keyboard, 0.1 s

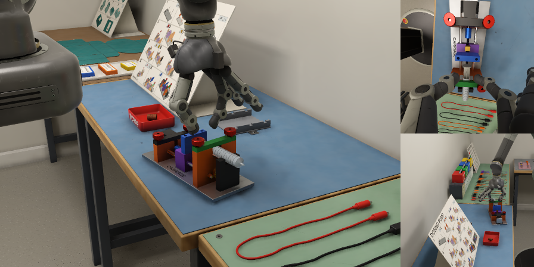R 2 361 944, 3 100 -4, 80 0 60, 30, tips 0 -29 175, 30 123 158, 0 25 177, -30 124 158. Camera 494, -1 38 92, 100 2 0

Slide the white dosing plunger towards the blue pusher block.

> d1 f5 k1 l1 x1 thumb 0 -2 2 index 0 3 -2 middle 0 4 2 ring 0 2 -2
